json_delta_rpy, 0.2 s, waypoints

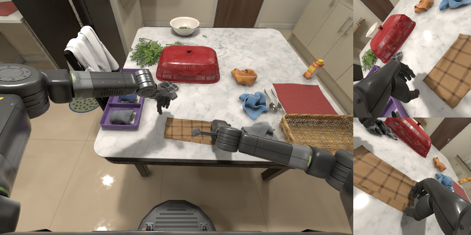R 430 -165 26, 5 0 -100, 98 -17 5, 36, tips 15 22 124, 21 72 125, 4 72 126, -13 73 122, -28 75 109. L 543 62 85, -13 5 -99, -90 42 14, 34, tips 15 -22 124, 21 -72 126, 4 -72 125, -13 -72 121, -28 -73 110. Base. Head 0 52. Camera 79 -1 641, 60 0 -80, 0 -100 0

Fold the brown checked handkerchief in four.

{"right": {"position": {"x": -0.2, "y": -0.4, "z": -6.1}, "rotation": {"roll": -0.1, "pitch": 0.1, "yaw": 0.0}, "grip": 0.38, "thumb": {"thumb_x": 0.2, "thumb_y": -0.3, "thumb_z": 0.0}, "index": {"index_x": 0.0, "index_y": 0.2, "index_z": 0.0}, "middle": {"middle_x": 0.0, "middle_y": 0.2, "middle_z": 0.0}, "ring": {"ring_x": 0.0, "ring_y": 0.2, "ring_z": 0.0}, "little": {"little_x": 0.1, "little_y": 0.3, "little_z": 0.0}}, "left": {"position": {"x": -0.1, "y": -0.2, "z": -0.1}, "grip": 0.35, "thumb": {"thumb_x": 0.1, "thumb_y": 0.3, "thumb_z": 0.0}, "index": {"index_x": 0.0, "index_y": -0.1, "index_z": 0.0}, "middle": {"middle_x": 0.0, "middle_y": -0.1, "middle_z": 0.0}, "ring": {"ring_x": 0.0, "ring_y": -0.1, "ring_z": 0.0}, "little": {"little_x": 0.0, "little_y": -0.2, "little_z": 0.0}}, "base": {"forward": 0.1, "left": 0.1, "turn_left": 0.0}, "head": {"pan": -0.1, "tilt": -0.1}}
